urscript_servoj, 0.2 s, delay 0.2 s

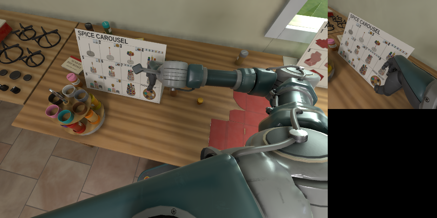R joints 43 51 -69 126 -159 69 -86, 478 -68 201, 9 36 -93, 98 -21 1, 37, tips 15 11 124, 15 82 126, 6 44 74, -10 40 66, -22 40 60. Torso joints 814. Base. Head -17 66. Camera 110 -22 732, 39 -12 -91, -30 -95 0
servoj([0.7560, 0.8953, -1.1992, 2.1996, -2.7691, 1.2043, -1.4933])
rq_move(158)
set_thumb([0.015, 0.011, 0.124])
set_index([0.015, 0.082, 0.126])
set_middle([0.006, 0.044, 0.074])
set_ring([-0.010, 0.040, 0.066])
set_little([-0.022, 0.040, 0.060])
set_torso([0.814])
set_base([0.000, 0.000, 0.0000])
set_head([-0.3017, 1.1490])

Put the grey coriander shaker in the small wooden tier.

servoj([0.6901, 1.1227, -1.1396, 2.2066, -2.7513, 1.1296, -1.4089])
set_thumb([0.015, 0.012, 0.124])
set_base([0.000, 0.000, -0.0001])
set_head([-0.2991, 1.1491])
